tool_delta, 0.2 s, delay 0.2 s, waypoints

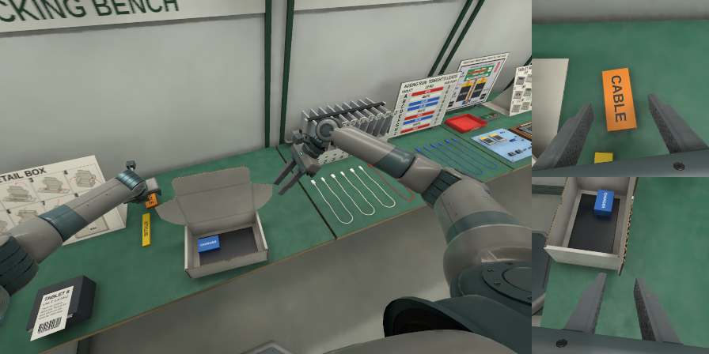R 48 582 514, -55 82 -16, -25 2 97, 39. L -498 723 580, -27 84 47, 86 0 50, 77. Base. Camera 774, 0 72 69, 100 0 0

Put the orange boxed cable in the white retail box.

R500500500500500500499 L484497526500500500500 B500500500
